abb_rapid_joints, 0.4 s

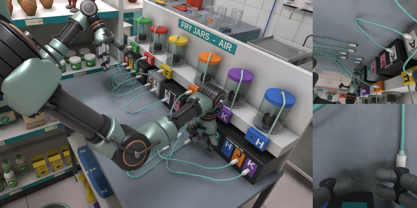R joints 29 23 72 21 -97 -89, 574 -416 890, 9 -1 -100, 14 99 0, 23, tips 0 -21 129, 12 19 130, -12 20 131. L joints 32 -8 95 37 -113 -149, 558 37 1069, 9 -66 -75, 99 14 0, 126, tips 0 75 146, 12 -74 146, -12 -74 147. Torso joints 779. Base. Camera -28 -668 1516, 63 51 -59, 67 -74 7
T_ROB_R: MoveAbsJ [29.0,23.0,72.1,20.5,-96.9,-88.9], vmax, fine, tool0;
T_ROB_R: g_MoveTo 23.0;
T_ROB_R: Set_thumb [0.0,-20.6,129.2];
T_ROB_R: Set_index [11.5,19.3,130.5];
T_ROB_R: Set_middle [-11.5,19.6,130.9];
T_ROB_L: MoveAbsJ [32.4,-8.1,95.3,37.1,-113.0,-148.8], vmax, fine, tool0;
T_ROB_L: g_MoveTo 126.1;
T_ROB_L: Set_thumb [0.0,75.3,145.5];
T_ROB_L: Set_index [11.5,-73.8,146.5];
T_ROB_L: Set_middle [-11.5,-73.7,146.9];
Set_torso [779.4];
Set_base [0.0,0.0,0.0];

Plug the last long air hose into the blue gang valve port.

T_ROB_R: MoveAbsJ [29.7,16.0,72.8,13.9,-98.1,-86.9], vmax, fine, tool0;
T_ROB_R: g_MoveTo 22.9;
T_ROB_R: Set_thumb [0.0,-20.5,129.1];
T_ROB_R: Set_index [11.5,19.2,130.5];
T_ROB_R: Set_middle [-11.5,19.5,130.9];
T_ROB_L: MoveAbsJ [32.4,-8.0,95.2,37.3,-112.9,-148.8], vmax, fine, tool0;
T_ROB_L: g_MoveTo 125.9;
T_ROB_L: Set_thumb [0.0,75.6,145.8];
T_ROB_L: Set_index [11.5,-74.4,146.8];
T_ROB_L: Set_middle [-11.5,-74.0,146.8];
Set_base [0.0,-0.1,0.0];
